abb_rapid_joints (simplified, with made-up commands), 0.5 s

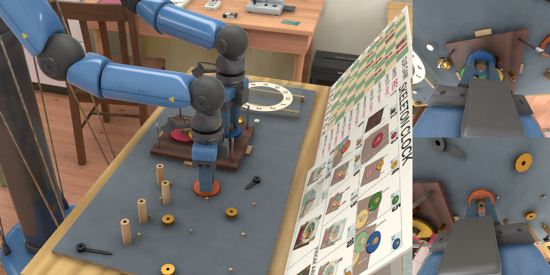R joints -2 25 64 0 -90 -8, 574 -213 27, 0 0 -100, 17 -98 0, 20. L joints -25 34 55 1 -90 5, 572 -29 67, -1 -1 -100, -34 -94 1, 30. Torso joints 801. Base. Camera 822 -965 685, -26 79 -56, 95 31 0
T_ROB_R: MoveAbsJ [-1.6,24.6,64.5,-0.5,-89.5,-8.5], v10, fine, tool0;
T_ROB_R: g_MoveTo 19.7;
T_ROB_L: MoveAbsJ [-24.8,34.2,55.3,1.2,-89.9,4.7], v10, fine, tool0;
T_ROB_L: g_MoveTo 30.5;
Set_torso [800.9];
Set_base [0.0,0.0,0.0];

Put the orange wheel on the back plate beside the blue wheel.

T_ROB_R: MoveAbsJ [-2.6,24.4,76.7,-0.5,-101.6,-7.6], v150, fine, tool0;
T_ROB_R: g_MoveTo 0.0;
T_ROB_L: MoveAbsJ [-22.3,31.5,68.2,1.2,-100.2,-9.0], v150, fine, tool0;
T_ROB_L: g_MoveTo 50.5;
Set_base [-0.1,0.0,0.0];
